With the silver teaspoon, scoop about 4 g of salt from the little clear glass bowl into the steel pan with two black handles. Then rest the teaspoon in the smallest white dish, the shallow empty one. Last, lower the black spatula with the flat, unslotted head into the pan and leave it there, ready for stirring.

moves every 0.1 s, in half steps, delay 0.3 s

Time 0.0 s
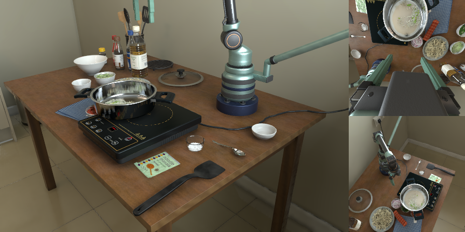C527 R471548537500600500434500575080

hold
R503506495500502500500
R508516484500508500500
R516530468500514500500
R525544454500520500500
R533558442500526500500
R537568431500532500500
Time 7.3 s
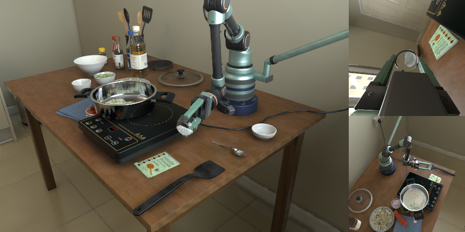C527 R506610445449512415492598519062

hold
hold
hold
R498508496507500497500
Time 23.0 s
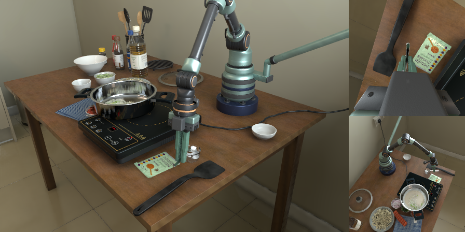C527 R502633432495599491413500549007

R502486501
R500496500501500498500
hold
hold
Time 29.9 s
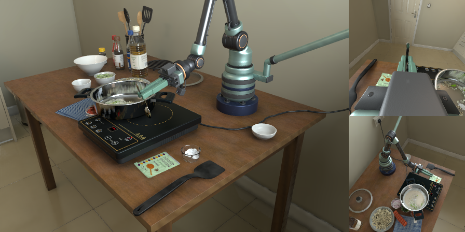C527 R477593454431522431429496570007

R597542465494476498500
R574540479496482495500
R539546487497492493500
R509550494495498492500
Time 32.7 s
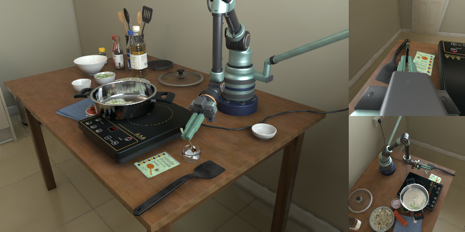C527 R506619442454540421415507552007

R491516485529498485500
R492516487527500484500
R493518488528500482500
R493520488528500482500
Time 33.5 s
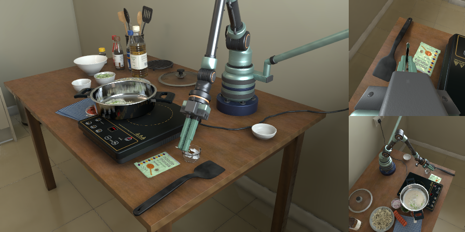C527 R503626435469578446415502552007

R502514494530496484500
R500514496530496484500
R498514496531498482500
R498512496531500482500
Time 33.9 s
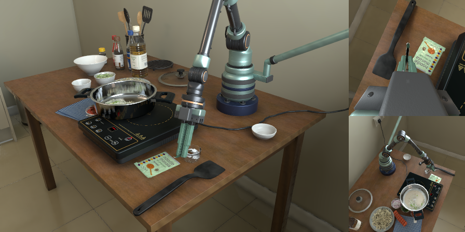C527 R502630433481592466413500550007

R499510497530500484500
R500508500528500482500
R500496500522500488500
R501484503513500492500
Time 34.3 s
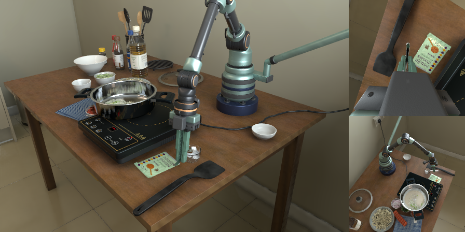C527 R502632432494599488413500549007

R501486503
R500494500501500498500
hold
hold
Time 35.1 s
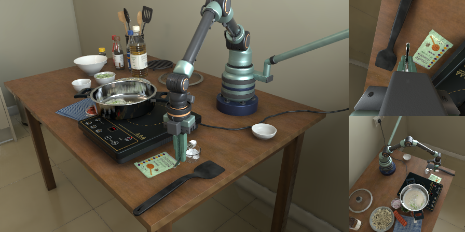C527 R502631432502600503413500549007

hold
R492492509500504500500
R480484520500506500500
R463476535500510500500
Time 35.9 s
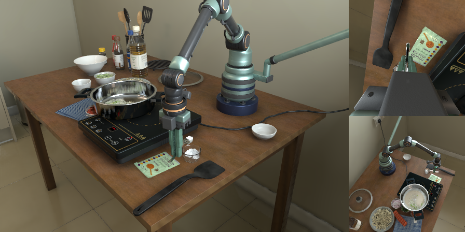C527 R496627438502600502416500554007

R433456566500522500500
R431456565500522500500
R433458564500522500500
R430460567500524500500
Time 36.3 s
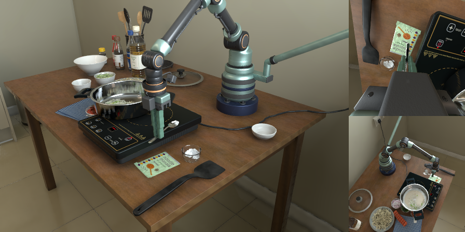C527 R482617451502600502426500567007

R430464567499524502500
R429468569499522502500
R431474570499522502500
R430480571500522500500
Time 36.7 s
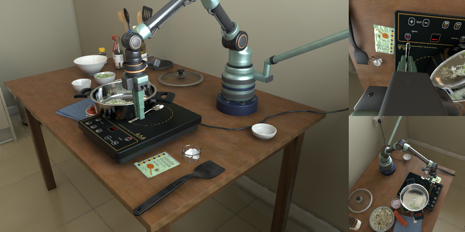C527 R466608466502600501439500579007

R427484572499522502500
R429490573499522502500
R429496573499522502500
R429500573499520502500
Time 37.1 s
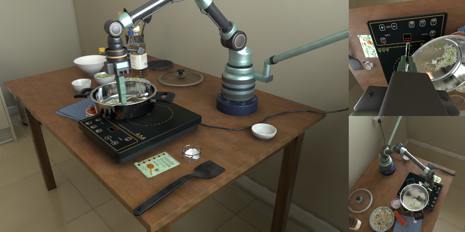C527 R451603481501600501453500588007

R430504571500518504500
R438504562497516512500
R451502549494512520500
R471498526493506529500
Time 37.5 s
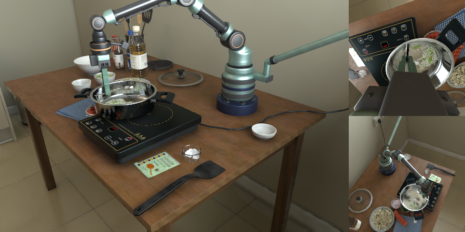C527 R435602497500600500468500595007

R488492507490502537500
R497488501489500543500
R504486500488500547500
R509486501487500549500
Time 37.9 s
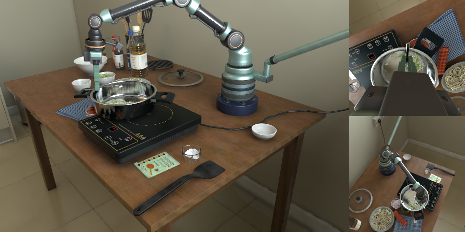C527 R426602506482598496475500597007

R513484501488500552500
R517484504487500553500
R520484506487500553500
R524484506487500553500
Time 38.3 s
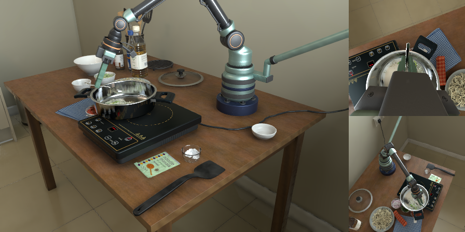C527 R427599506448585487475500597007

R526484507487500549500
R524484506490500541500
R517488504493500529500
R511492502497500519500
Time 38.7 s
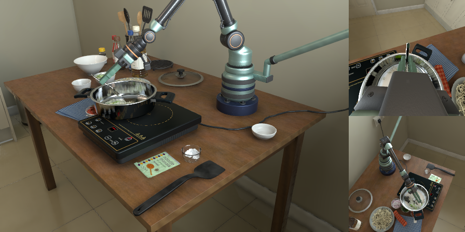C527 R432595507419555479475500597007

R504496500498500511500
hold
hold
hold
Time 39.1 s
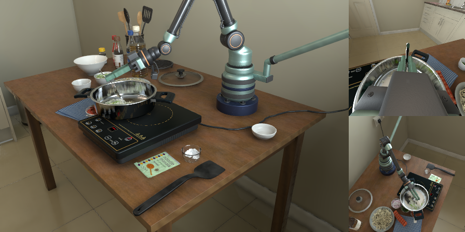C527 R435593508410537477475500597007

hold
hold
hold
hold
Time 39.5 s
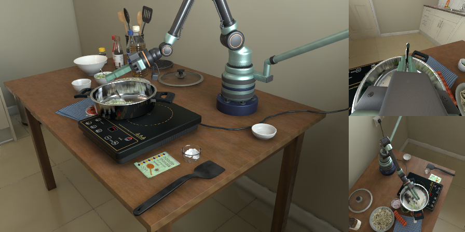C527 R435593508410537477475500597007

hold
R507492485499496502500
R518484469501492503500
R534472448500486504500
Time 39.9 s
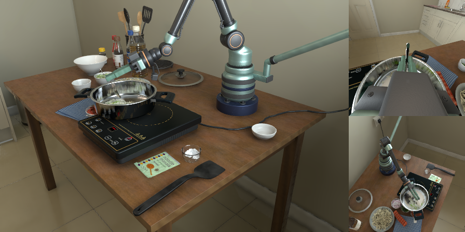C527 R435593508410537477475500597007

R548460426501480506500
R559456412501476506500
R568460399500472507500
R573476390499470509500
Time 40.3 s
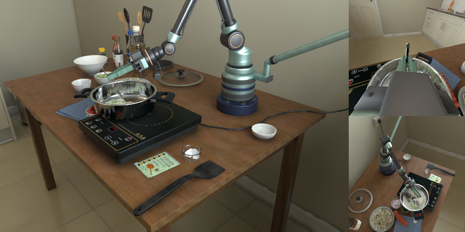C527 R441588500411534470468499595007

R577498388497468508500
R580520392496468509500
R580536395495468508500
R583550401493470507500
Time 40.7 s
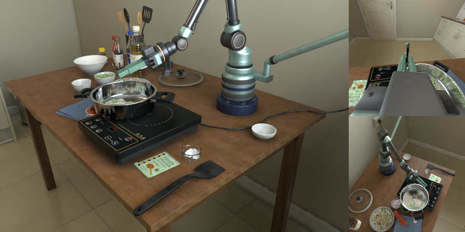C527 R455582479417529453449497586007

R586558411493472507500
R594562421492472505500
R601560429493472503500
R609556439494472501500
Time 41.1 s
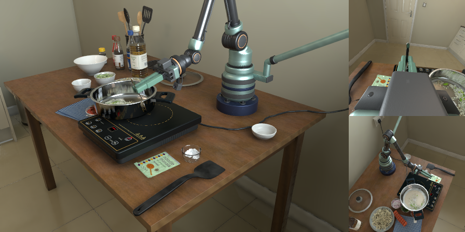C527 R473590458428522434432496573007

R612548449493472500500
R598542463496476500500
R577540476498480499500
R547546483502488504500
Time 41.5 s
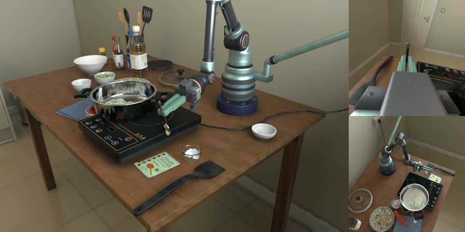C527 R494602445442517420419498558007

R519550489505492508500
R506540494
R501526498
R500514500
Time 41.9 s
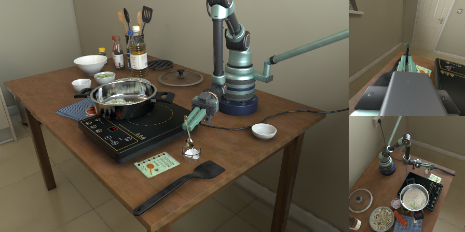C527 R508612440452516414412497548007

hold
hold
R492500495
R488500490503500502500
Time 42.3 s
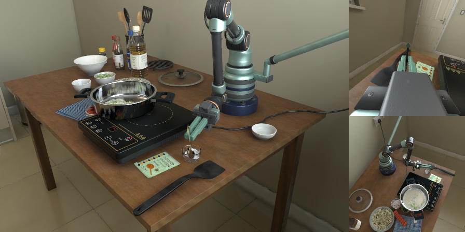C527 R508617440453516413412495547007

R492502495509498508500
R500504504516498513500
R506506513520498506500
R508506517519500493500
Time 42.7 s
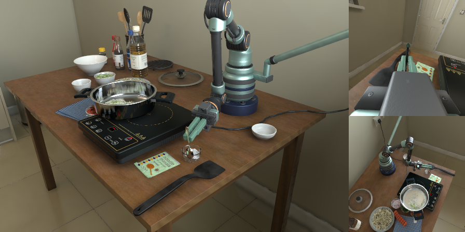C527 R507617438452517414412493547007

R504506512515504477500
R501508503512508467500
R497510493515508469500
R493512486521504478500
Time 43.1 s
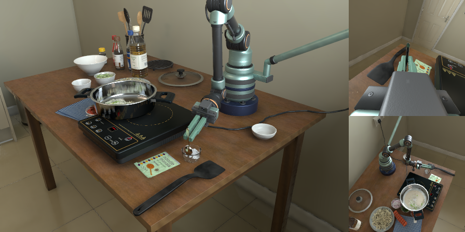C527 R508618441453529416412487545007

R492514483525500483500
R494516484527500484500
R493516486528500482500
R492518487527500484500
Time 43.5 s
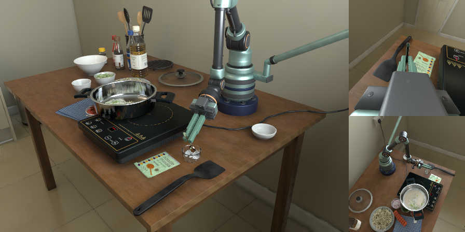C527 R507620439458549424412498548007

R492520487529500485500
R493520488530500484500
R495518490531500482500
R495518492531500482500
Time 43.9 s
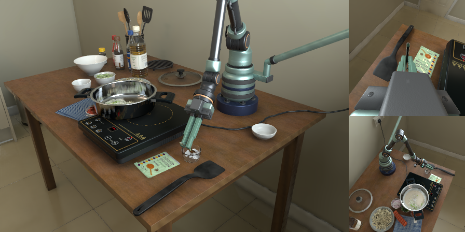C527 R505624436465568436412499548007

R494516494531502482500
R496516495529502481500
R498514496528502482500
R498514496531502482500
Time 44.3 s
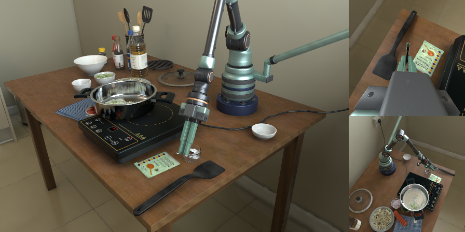C527 R504628433475585454412499547007

R498514496531500482500
R498512496530500484500
R498512499530500484500
R500508500530500484500
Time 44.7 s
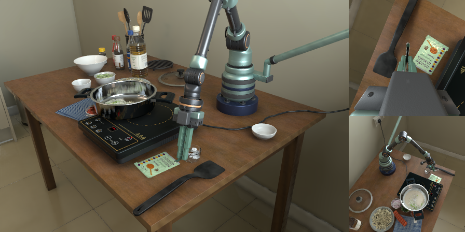C527 R503631432487596476413500549007

R500496500522500488500
R502484501513500492500
R502486501
hold
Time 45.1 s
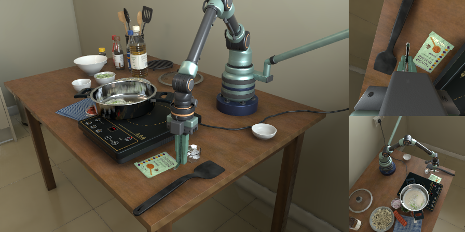C527 R502633432499600498413500549007

R500500500500500500500
hold
hold
hold
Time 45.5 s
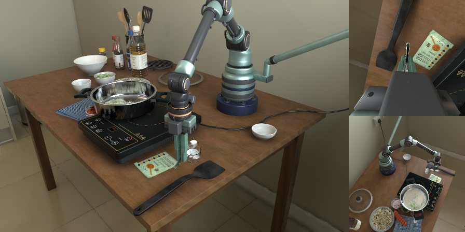C527 R503631432501600502413500549007

hold
R489492510500502500500
R478484519500506500500
R464476534500512500500
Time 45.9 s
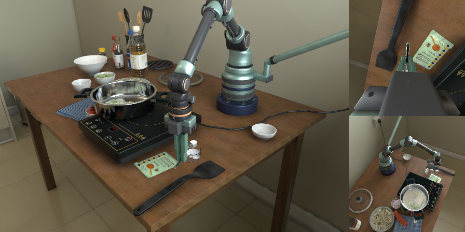C527 R503631432501600502413500549007

R452468548500516500500
R441460557500518500500
R435456563500520500500
R431454565500522500500
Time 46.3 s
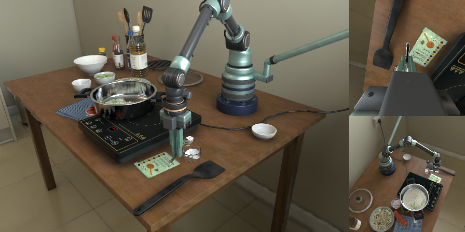C527 R496627437501600501416500554007

R433456564500524500500
R431456565500524500500
R432458568500522500500
R432462568500522500500
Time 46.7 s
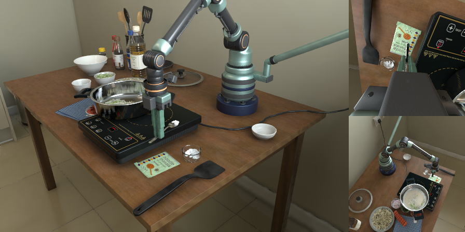C527 R482617451501600501426500567007

R430464567499522502500
R429468569499522502500
R429474569500522500500
R428478570500524500500
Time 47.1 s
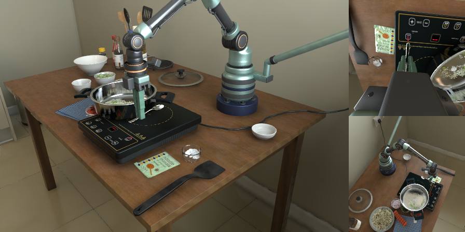C527 R467608466501600501439500579007

R427484572499522502500
R429490573499520502500
R429496573499522502500
R428502575498522503500
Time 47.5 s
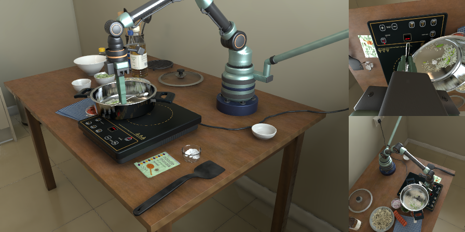C527 R451602481500600500453500588007

R430504571500518504500
R438504562498516511500
R452502548494512520500
R471496526492506531500
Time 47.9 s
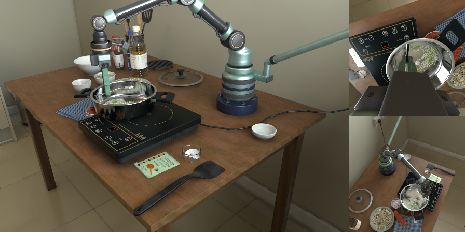C527 R435602497499600499468500595007

R487492508491502540500
R497490501489500543500
R504486500488500547500
R509484501487500549500
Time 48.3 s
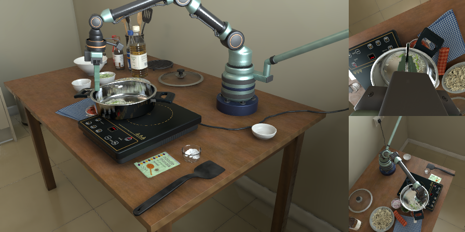C527 R426602506481598495475500597007

R512484503488500552500
R517484504487500553500
R523482505486500555500
R526482507487500553500
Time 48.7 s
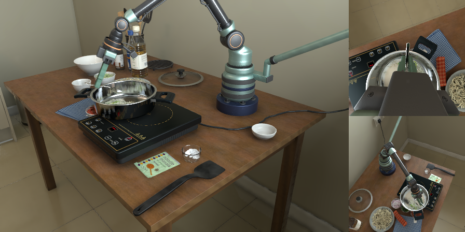C527 R427599506447584486475500597007

R524484506487500549500
R523486505490500541500
R517490504493500529500
R508492503495500518500
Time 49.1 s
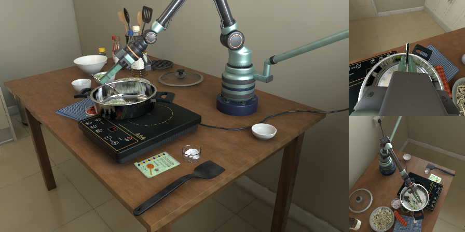C527 R432595507418554479475500597007

R504496500
R502500501501500503500
R500500500
hold
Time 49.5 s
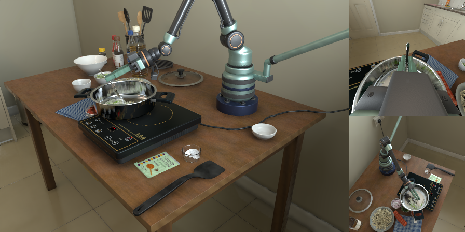C527 R435593508410536477475500597007

hold
hold
hold
hold
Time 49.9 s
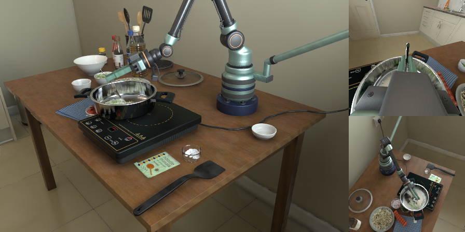C527 R435593508409535477475500597007

hold
hold
hold
hold
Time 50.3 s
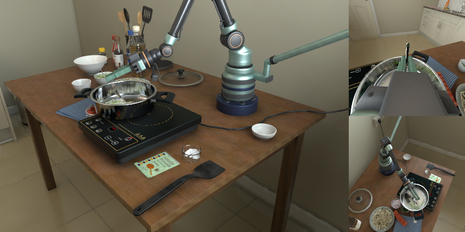C527 R435593508409535477475500597007

hold
R507492485499496502500
R518484469501492503500
R534472448501486503500
